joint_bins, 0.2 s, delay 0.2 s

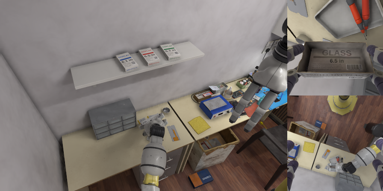R joints 162 17 -114 70 -26 115 144, 443 -148 790, 0 0 -100, 0 100 0, 202, tips 29 -117 235, 29 116 235, -29 116 235, -29 -116 235. L joints 72 4 -67 64 -126 56 131, 989 -165 117, 52 -48 -70, 36 87 -33, 158, tips 29 93 235, 29 -91 235, -29 -91 235, -29 93 234. Torso joints 570. Camera 420 519 1345, 50 -50 -71, -71 -71 1

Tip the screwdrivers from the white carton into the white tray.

128 128 128 128 128 128 128 255 128 128 128 128 128 128 128 128 128 128 128 128 140 127 124 125 139 144 96 181 128 128 128 128 128 128 128 128 128 128 128 128 128
